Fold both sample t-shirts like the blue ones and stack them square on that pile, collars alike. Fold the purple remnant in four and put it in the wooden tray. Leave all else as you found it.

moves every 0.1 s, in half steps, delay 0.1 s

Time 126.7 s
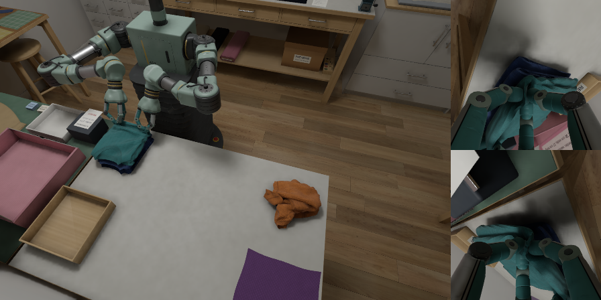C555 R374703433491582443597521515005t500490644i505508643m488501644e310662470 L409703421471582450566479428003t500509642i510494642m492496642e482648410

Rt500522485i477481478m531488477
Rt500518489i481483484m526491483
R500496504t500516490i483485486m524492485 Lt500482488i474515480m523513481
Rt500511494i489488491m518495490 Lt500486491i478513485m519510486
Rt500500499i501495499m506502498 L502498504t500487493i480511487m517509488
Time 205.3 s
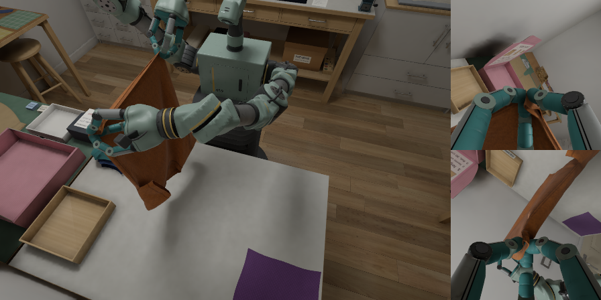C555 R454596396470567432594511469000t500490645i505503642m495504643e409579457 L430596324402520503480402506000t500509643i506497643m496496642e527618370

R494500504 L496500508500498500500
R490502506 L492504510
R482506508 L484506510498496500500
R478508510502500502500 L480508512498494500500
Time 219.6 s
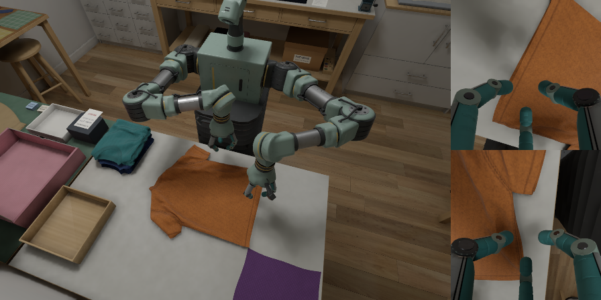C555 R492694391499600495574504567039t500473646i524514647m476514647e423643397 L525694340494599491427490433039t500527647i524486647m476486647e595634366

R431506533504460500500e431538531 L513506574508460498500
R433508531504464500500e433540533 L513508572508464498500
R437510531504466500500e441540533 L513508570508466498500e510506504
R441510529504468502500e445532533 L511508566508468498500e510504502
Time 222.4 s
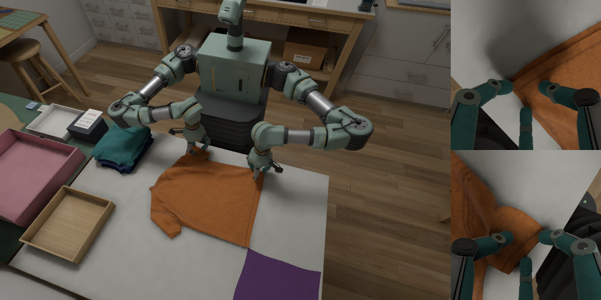C555 R466715402500600501546500589039t500473646i524514647m476514647e398669413 L531715371500600500469500405039t500527647i524486647m476486647e600648366

hold
Rt500503500i496498499m504497499 Lt500496499i495502499m505502499
Rt500510497i487493495m513492495 L500502502t500489496i486508494m514508494
Rt500516494i479488490m520488490 Lt500482492i478513488m522513488
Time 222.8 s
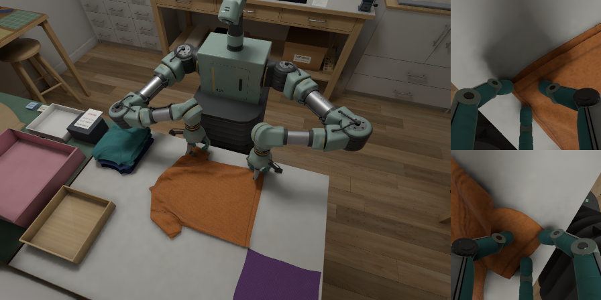C555 R466716402500600500547500588037t500473646i523513646m477514646e398670413 L531716371500600499469499405038t500527647i523487646m477487647e600649366

Rt500514494m517490491 Lt500484493i480511489m520511489
Rt500505499i494496498m506496498 Lt500493498i493504497m507504497
R500498504t500500501i499500501m501500501 Lt500500502i499499502m501500502
Rt500497502i502502502m498502502 L498498502t500501502i500499502m500499502
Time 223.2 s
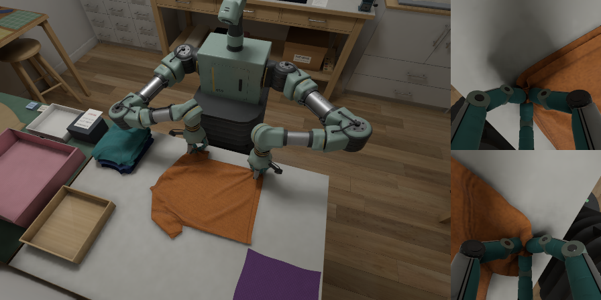C555 R466717402500600500547500588006t500487642i509504640m491504640e398671413 L531717371500600500469500405004t500512641i508496639m492496639e600649366

R500500502t500492504i508506505m492506505 L498498500t500499501i498500501m502500501
Rt500496502i503503503m497503503 Lt500498500
Rt500502500i498499500m502499500 Lt500500501i500500501m500500501
Rt500502500 Lt500501502i501499502m498499502
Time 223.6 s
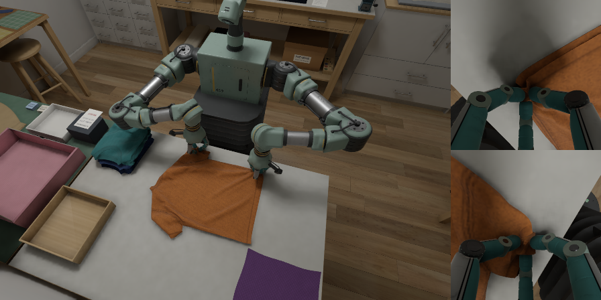C555 R466717402500600500547500588016t500483644i514508644m486508644e398671413 L531717371500600500469500405005t500512643i509495642m492495642e600649366

Rt500507497i490494495m510494495 Lt500499500i498501500m502501500
Rt500513494i484491490m516491490 L500498500t500498500
Rt500519489i477487483m523487483 Lt500493497i491505495m509505495
Rt500518490i477488482m523488482 L500500500t500490495i487507492m512507492
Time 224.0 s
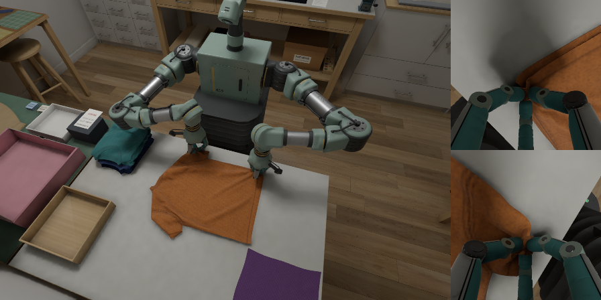C555 R466717402500600500547500588005t500488643i509504642m491504642e398671413 L531717371500600500469500405005t500512644i509495643m492495643e600649366

Ri478488483m522488483 Lt500491496i488507493m512507493
Rt500520488i474486479m526486479 Lt500485491i480511486m519511486
Rt500520487i473485478m527485478 L498498502t500481488i476513481m524514481
Ri473485477 Lt500478486i473515477m527515477
Rt500521487m527485477 L498498500t500478485i473515476m528516476
Lt500478485
hold
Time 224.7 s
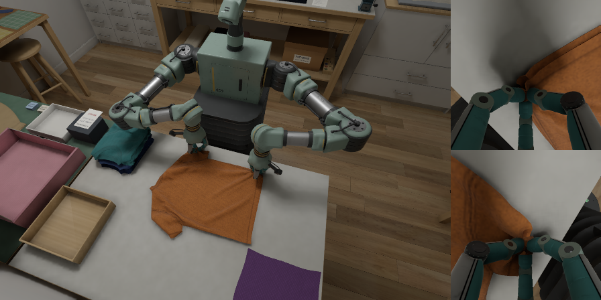C555 R466717402500600500547500588003t500490643i508504642m492504642e398671413 L531717370500600500469500405002t500509643i507496643m493495643e600649366

Rt500521486
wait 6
R500492504 L500496502
R498486504 L500494500
R498480506 L500492500
R498476506 L500490500
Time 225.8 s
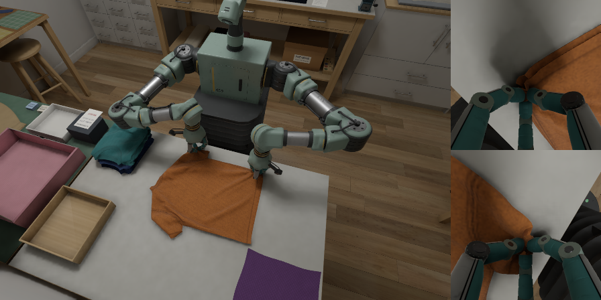C555 R466716403500600500547500588003t500490643i508504643m492504643e398670413 L531717370500600500469500405002t500509643i507496643m493495643e600649366

R498474508 L500488502
R498472508 L500486502
R498470512 L498486502
R498470512500498500500 L498484500
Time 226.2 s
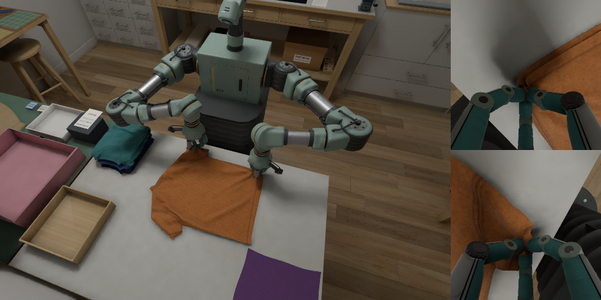C555 R465711404500600500547500588003t500490643i508504643m492504643e397666412 L531715370500600500469500405002t500509643i507496643m493495643e600648366

R496470514502494500500 L498484500
R496472514502492500500 L500484500
R496472516500492500500 L500486502
R496474516500494500500 L500486502
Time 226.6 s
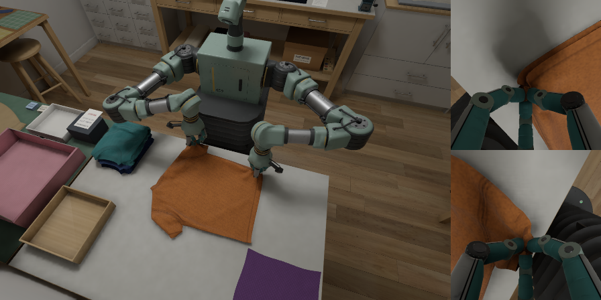C555 R465706406500600500544500590003t500490643i508504643m492504643e397660412 L531712370500600500469500405002t500509643i507496643m493495643e600646366

R496474516500494500500 L498488502
R496476516500494500500 L498488500
R496480516 L498488500
R496484514500496500500e494496504 L500490500
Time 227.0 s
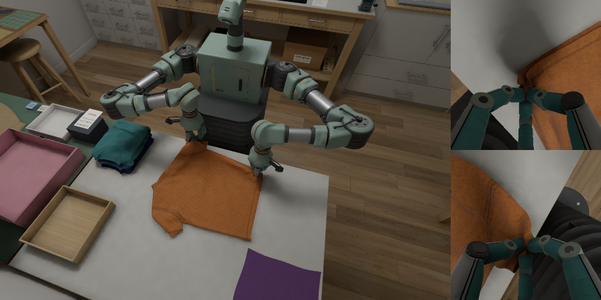C555 R464702408500600500541500591003t500490643i508504643m492504643e396656413 L530711369500600500469500405002t500509643i507496643m493495643e600645366

Re496506502 L500492502
R498494506
hold
hold
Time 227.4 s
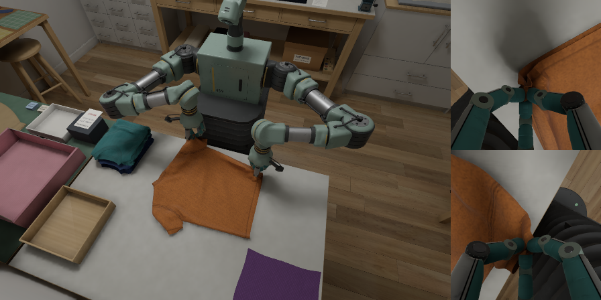C555 R464701409500600500539500592003t500490643i508504643m492504643e396656413 L530710369500600500469500405002t500509643i507496643m493495643e600645367

hold
hold
R496488496500498500500 L500496502
R494478490 L500492500
R492466482 L498488496
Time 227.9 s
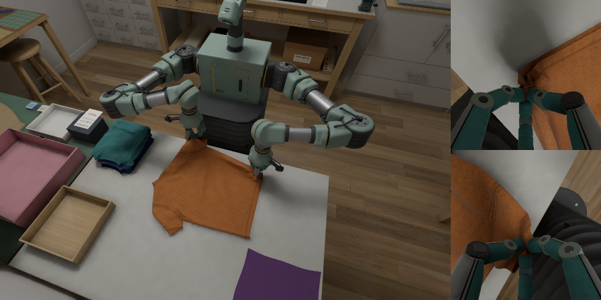C555 R464701409500600500539500592003t500490643i508504643m492504643e396655413 L530710369500600500469500405002t500509643i507496643m493495643e600645367

R490462478500498500500 L498484494
R487458472500496500500 L496482492
R485456468 L496478490
R485452466500494500500 L494476488
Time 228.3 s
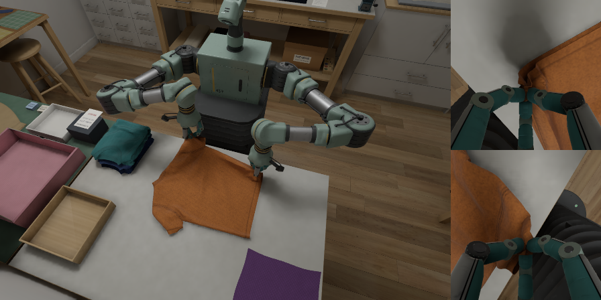C555 R462695405500600500538500593003t500490643i508504643m492504643e394650414 L530708368500600500469500405002t500509643i507496643m493495643e600644367

R483450462 L494472486
R483448458498494500500e496462508 L494470484
R481448456e494460510 L494468482
R479450452498496500500 L492466478
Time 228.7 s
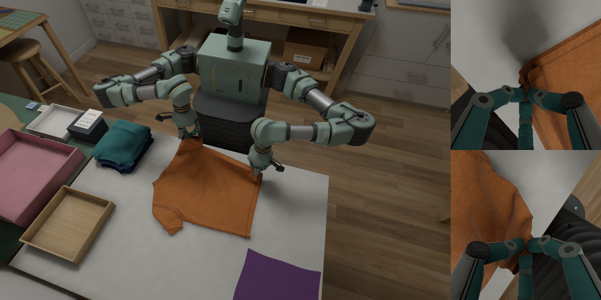C555 R459686398500600501535499594003t500490643i508504643m492504643e394644415 L529703365500600500469500405002t500509643i507496643m493495643e599641367

R479450452 L492464476
R479454450500496500500e506468502 L489462474
R481454450e506462504 L489460472
R481458452 L489460472
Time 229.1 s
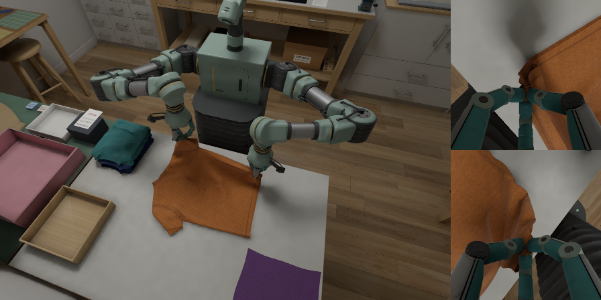C555 R456678389500600500533500594003t500490643i508505643m492504643e394637416 L528697361500600500469500405002t500509643i507496643m493495643e598637367

R481460456498498500500 L491462472
R483466460e512476498 L492466476
R485470466e510474500 L492470480
R492480480e508480500 L496480488
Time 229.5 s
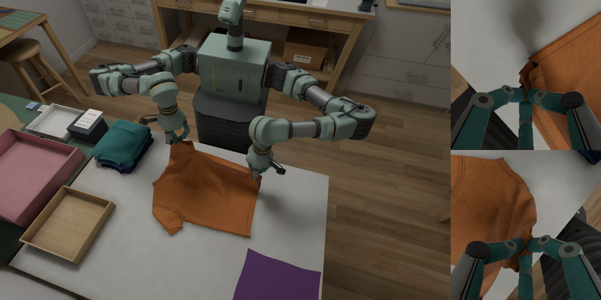C555 R453671380500600500532500595003t500490643i508505643m492504643e396631417 L526691356500600500469500405002t500509643i507496643m493495643e595633366

hold
L500496500
R500498502500500500500
hold
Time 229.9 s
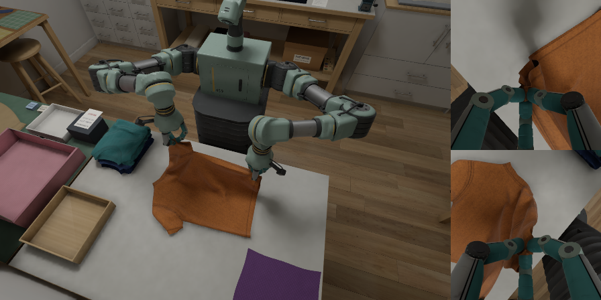C555 R452669378500600500531500595003t500490643i508505643m492504643e396628417 L525689354500600500469500405002t500509643i507496643m493495643e595632366

hold
hold
hold
hold
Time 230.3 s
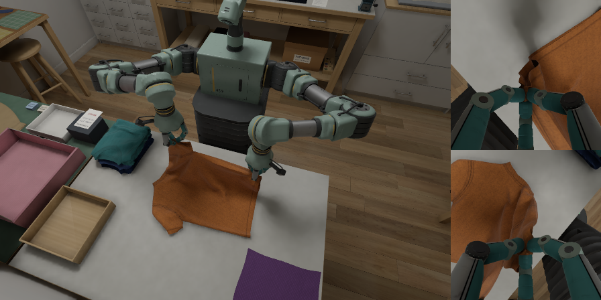C555 R452669377500600500531500595003t500490643i508505643m492504643e397628417 L525689354500600500469500405002t500509643i507496643m493495643e594632366

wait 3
R500504508 L502506510
R502512514 L504516516
R506520520 L508524524
R508524524 L509526526i473516476
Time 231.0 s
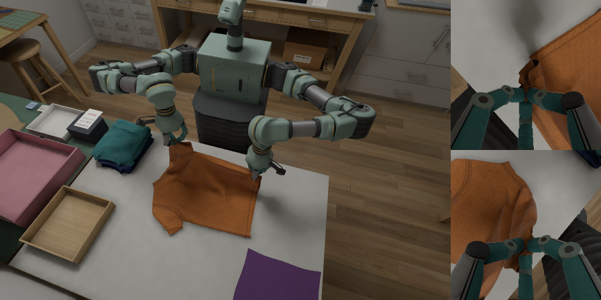C555 R452671379500600500531500595003t500490643i508505643m492504643e396629417 L526691355500600500469500405002t500509643i507496643m493495643e595633366

R508526524 L509528528
R506526524 L509530526
R506528524 L509532526
R506530522 L509534528
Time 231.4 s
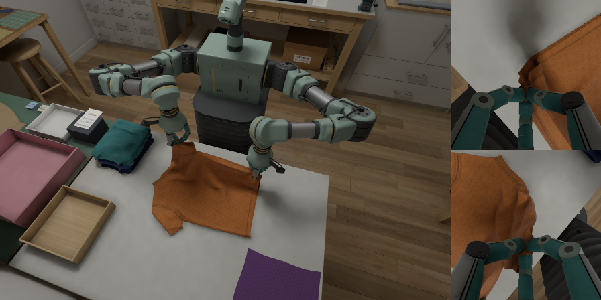C555 R454676382500600500531500595003t500490643i508505643m492504643e395632417 L527696359500600500469500405002t500509643i507496643m493495643e597636366

R506530522 L509536530
R506532522 L509536530
R506530522 L509534526
R506530518 L508530522
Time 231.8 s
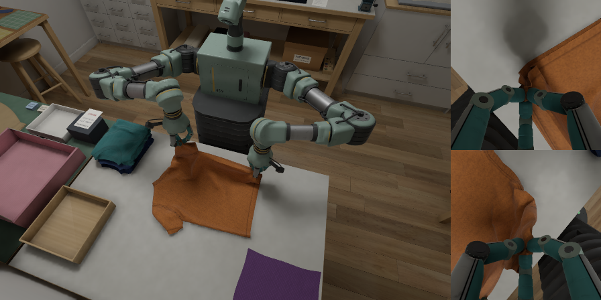C555 R455682386500600500531500595003t500490643i508505643m492504643e394636417 L529703364500600500469500405002t500509643i507496643m493495643e599640366

R504526510 L504522514
R498522496 L502514506
R492518478 L498508498
R487514460 L496504490
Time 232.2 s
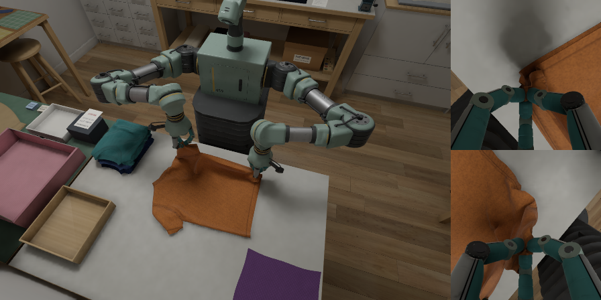C555 R455687387500600500531500595003t500490643i508505643m492504643e393640417 L529707366500600500469500405002t500509643i507496643m493495643e599643366

R483514448 L494504486e492496496
R481514442 L494502482
R481516444 L494502484
R483518450 L496502486
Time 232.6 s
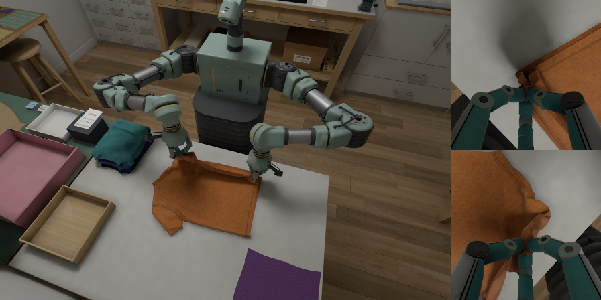C555 R453690377500600501531499595003t500490643i508505643m492504643e394644415 L528708363500600500469500405002t500509643i507496643m493495643e598643366

R487522458e512538486 L496502488
R487526462 L496502488
R489530466 L496502490
R489532468 L496504490
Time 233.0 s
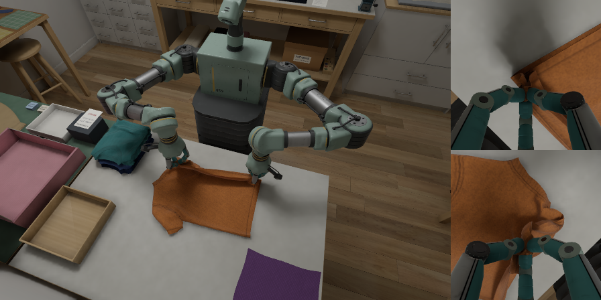C555 R450694369500600501531499595003t500490643i508505643m492504643e396649412 L527709361500600500469500405002t500509643i507496643m493495643e597643365

R491532472 L496504492
R492530476 L498502492
R492528478 L498502494
R492526482 L498500496
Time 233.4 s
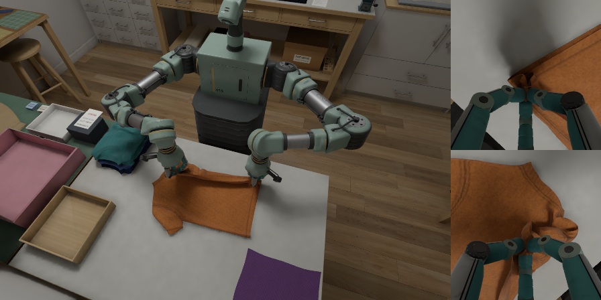C555 R449700364500600501531499595003t500490643i508505643m492504643e398655411 L527710359500600500469500405002t500509643i507496643m493495643e597644365

L498500498
R498506496
hold
R500498502
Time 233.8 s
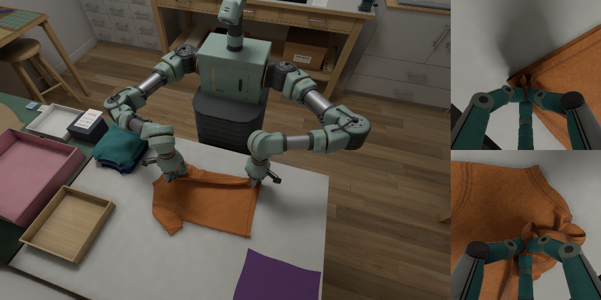C555 R448703361500600500531500595003t500490643i508505643m492504643e399659410 L527710358500600500469500405002t500509643i507496643m493495643e596644365

hold
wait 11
R500502498 L500500500
R500506494 L498500498
R502512490 L498502496
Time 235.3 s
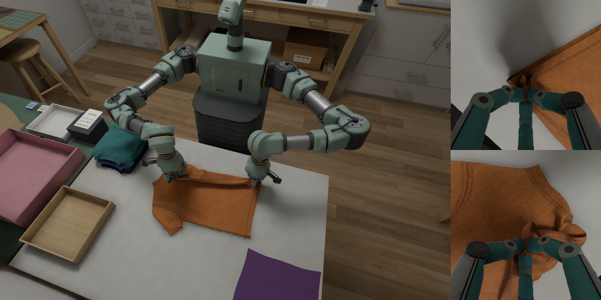C555 R448704361500600500531500595003t500490643i508505643m492504643e399659410 L527710358500600500469500405002t500509643i507496643m492495643e596644365

R502514488 L498504496
R502516486 L498504496
R504514486 L498504496
R504512488 L498502496
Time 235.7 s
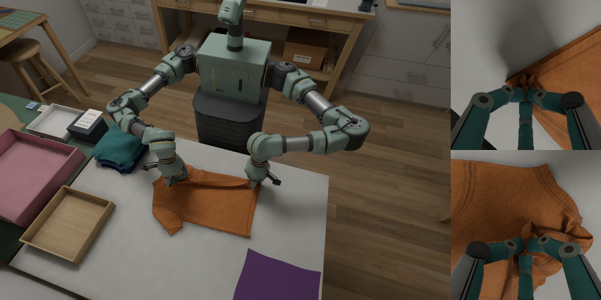C555 R448707358500600500531500595003t500490643i508505643m492504643e401661409 L526712357500600500469500405002t500509643i507496643m492495643e596645365

R502510490 L498502498
R500506494
Rt500520487i474485478m527485478 Lt500480487i475515479m526515479
Rt500519488i475486480m525486480 L500498502t500483490i478513483m522513483
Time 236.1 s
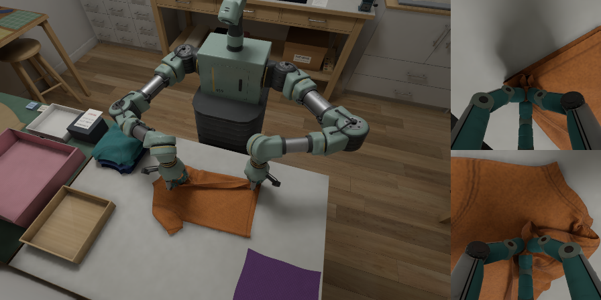C555 R449709356500600500531500595003t500490643i508505643m492504643e403663408 L526712356500600500469500405002t500509643i507496643m493495643e595645364

Rt500518489i476486481m524486481 Lt500485491i480512485m521512485
Rt500513493i482490488m518490488 Lt500490494i486508490m515509490
Rt500501500i497498499m503499499 Lt500501500i499500499m501501499
Rt500492503i508505503m492505503 Lt500509503i509495503m492495503
Rt500490503i510506503m491506503 Lt500510503i510494503m490494503
Rt500490503i510507503m490507503 Lt500510503i510494504m489493504
Rt500496501i505503502m495503502 Lt500504501i504497502m495497502
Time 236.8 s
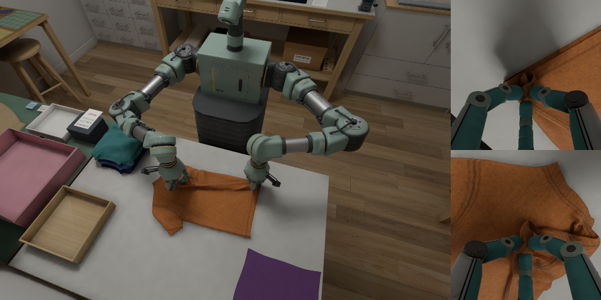C555 R449709356500600500531500595011t500485645i511506645m488506645e403663408 L526712356500600500469500405011t500515645i511494644m489494644e595645364

Ri501501501m499501501
Rt500498500i502501500m498501500 Lt500502500i502499500m498499500
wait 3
Rt500497500i503501500m497502500 Lt500503500i503498500m497498500
hold
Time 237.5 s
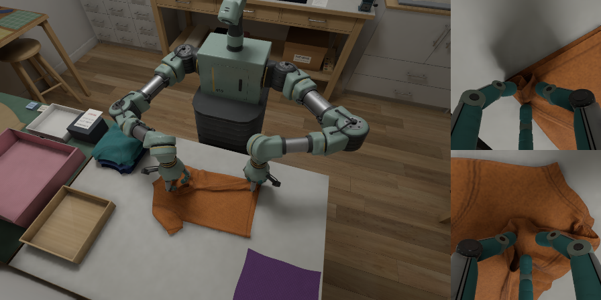C555 R449709356500600500531500595030t500477647i520512647m480512647e403663408 L526712356500600500469500405030t500523647i520489647m480489647e595645364

Ri502501500m498501500
hold
R500496502 L500494502
R500486500 L498482500
R498476498 L498468500t500501500i501500500
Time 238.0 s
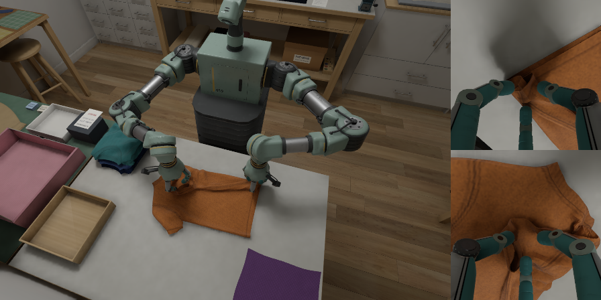C555 R449709356500600500531500595036t500474647i522513647m478513647e403663408 L526712356500600500469500405036t500526647i522487647m477487647e595645364

R498464496 L498456496
R498462498 L498452494
R498458498 L496454490
R498460500t500501500m501500500 L494462486
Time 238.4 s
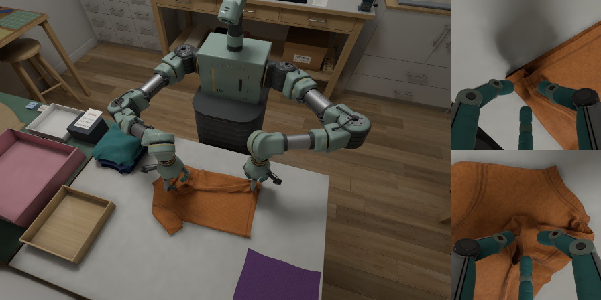C555 R449704355500600500531500595036t500474647i522513647m478513647e403659407 L526706355500600500469500405037t500527647i523487647m477487647e595641365

R496462502 L489468474
R494468508i499499500m501499500 L487474462
R486470516t500505498i494497498m505497498e490488506 L483476448
R479472526t500501500i499500500m500499500 L481480438
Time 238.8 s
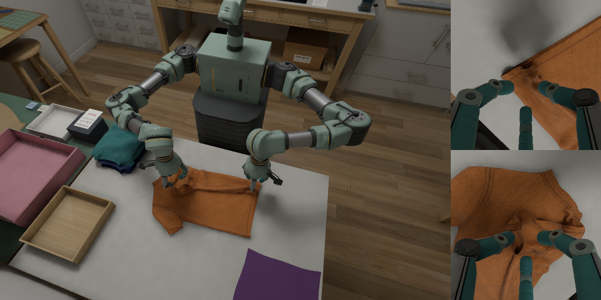C555 R448698355500600500531500595034t500475647i522513647m478513647e403654407 L524700350500600500469500405037t500527647i523487647m477487647e593638364

R469472537t500504498i495498498m505497498 L479482430
R465476545t500501501i499500501m501499501 L477484426
R461480549t500505499i494496498m506497498 L477488426
R461486549t500501501i500499501m500500501 L479492428
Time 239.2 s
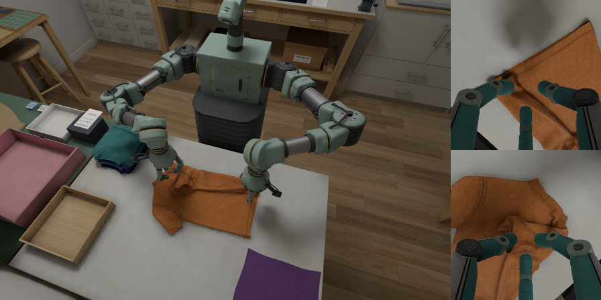C555 R443693361500600500531500595026t500479646i518511646m482510646e397651411 L521697338500600500469500405037t500527647i523487647m477487647e587636363

R463490545t500504499i495497498m505497498 L481496434
R467494541t500509496i489494495m511494495 L481498438
R471498537t500501500i498499500m501499500 L483500442
R475502535t500505498i494496497m506497497 L485504446
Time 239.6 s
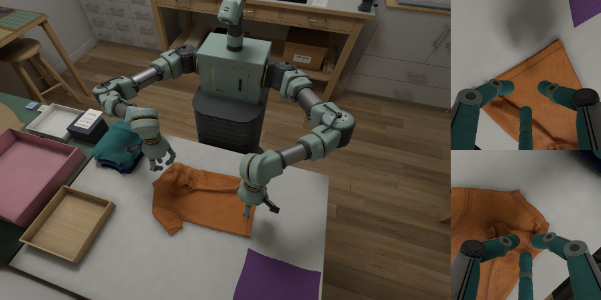C555 R437692368500600500531500595014t500484645i512507644m487507644e390650418 L517697326500600500469500405037t500527647i523487647m477487647e579635360

R477506534t500497502i503502502m497502502 L485506450
R479508530t500504499i495497498m506497498 L487506454
R481506528t500498501i502502502m497502502 L487506460
R482506522t500506498i493496497m507496497 L491506466
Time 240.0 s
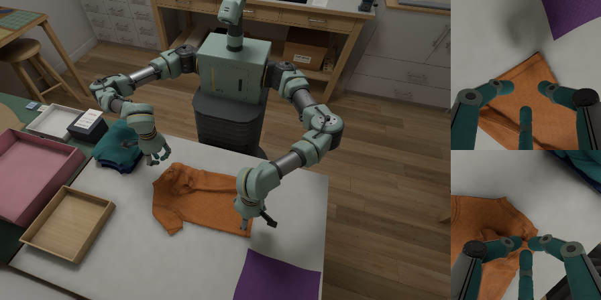C555 R432693374500600500531500595009t500486645i510506643m490506643e385651424 L514698316500600500469500405037t500527647i523487647m477487647e571636359

R490504516t500499501i502501502m498501502 L494504480
Rt500505498i494497497m506496497
R500498504t500496503i507504504m494504504
hold
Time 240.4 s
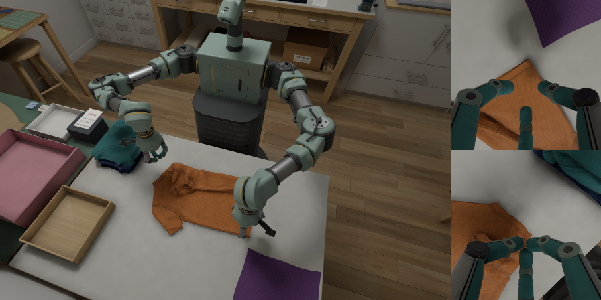C555 R430694377500600500531500595004t500488644i508504643m492505643e383651427 L513699311500600500469500405037t500527647i523487647m477487647e566637358

hold
hold
Rt500499500
R502498500m499500500 L502496502
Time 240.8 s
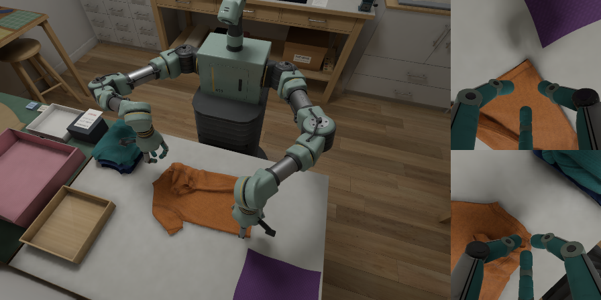C555 R430694377500600500531500595015t500484647i514508647m487508647e383651427 L513699311500600500469500405037t500527647i523487647m477487647e566637358

hold
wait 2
R506498500500506500500t500499500
R510498496500516500500t500498500i502501500m498501500
R514500492500524500500
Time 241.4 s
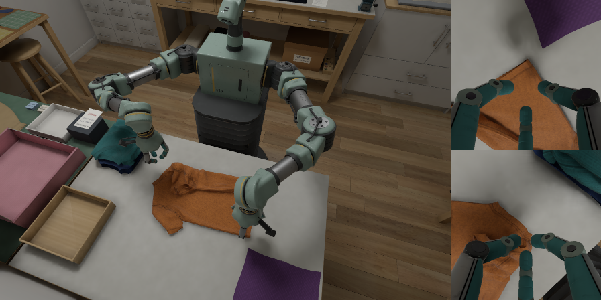C555 R430694377500600500532500595016t500484647i514508647m486508647e383651427 L513699311500600500469500405037t500527647i523487647m477487647e566637358

R516500492500528500500t500497500i503502500m497502500
R516502490500530500500t500498500i502501500m498501500
R518502490498534500500t500497500i502501500m498501500
R518506490500536502500m498501500e516500482
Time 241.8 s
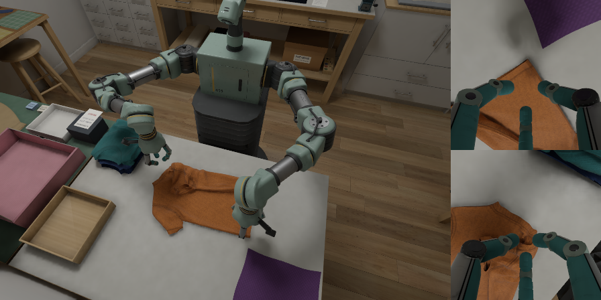C555 R432695375500600500547499588022t500481647i517510647m484510647e385650425 L513699311500600500469500405037t500527647i523487647m477487647e566637358

R520506488500540502500t500497500i503502500m497502500e516500482
R520508488500542500500e516500482
R520506486498542500500t500497500i503502500m497502500e516496482
R520510488498544500500e516500482
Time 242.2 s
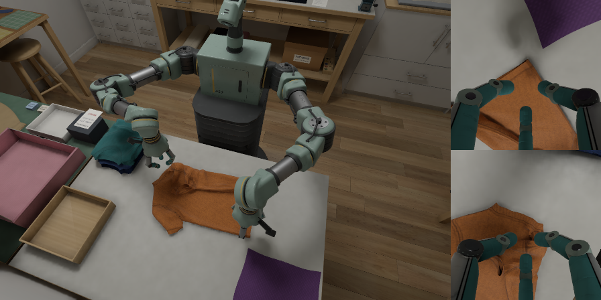C555 R436696372500600500566500575028t500478647i519511647m481511647e387649422 L513699311500600500469500405037t500527647i523487647m477487647e566638358

R520514488500544500500t500497500i503502500m497502500
R520512488500546500500m498501500
R520512486500546500500t500497500i503502500m497502500
R518512488500546500500m498501500
